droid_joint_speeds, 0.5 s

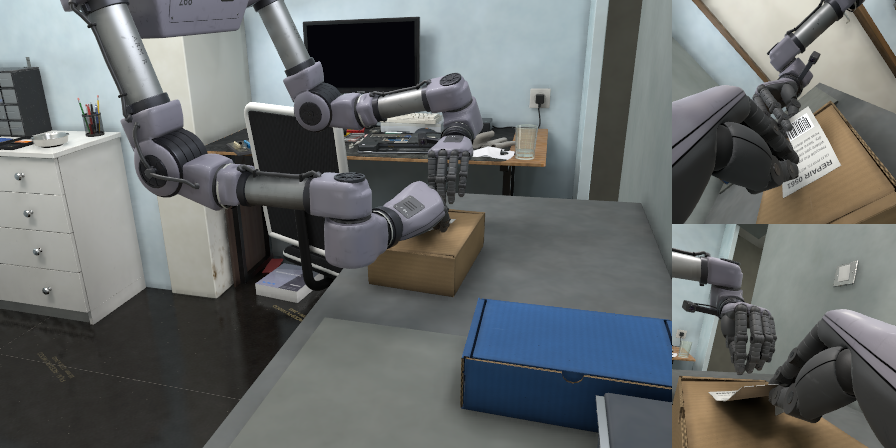R joints 9 -3 80 85 -70 -67, 481 15 947, 3 82 -57, 51 48 71, 0, tips 16 40 124, 21 49 125, 5 45 125, -11 45 121, -28 48 110. L joints 14 8 88 75 -91 -80, 474 116 948, 7 -50 -87, -3 87 -50, 0, tips 15 -41 124, 21 -51 126, 5 -50 126, -11 -51 122, -29 -52 109. Torso joints 667. Base. Camera 769 -923 1297, -42 84 -34, 90 43 -5

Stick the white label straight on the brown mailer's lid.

[0.00, 0.00, 0.00, 0.00, 0.00, 0.00, 1.00, 0.000, 0.000, 0.000, 0.000, 0.000, 0.000, 0.000, 0.000, 0.000, 0.000, 0.000, 0.000, 0.000, 0.000, 0.000, -0.02, -0.07, -0.18, -0.07, 0.06, -0.18, 1.00, 0.001, -0.011, -0.003, 0.000, 0.005, -0.002, 0.000, 0.002, -0.001, 0.000, 0.000, 0.000, 0.000, 0.000, 0.000, 0.000, 0.000, 0.000, 0.000]
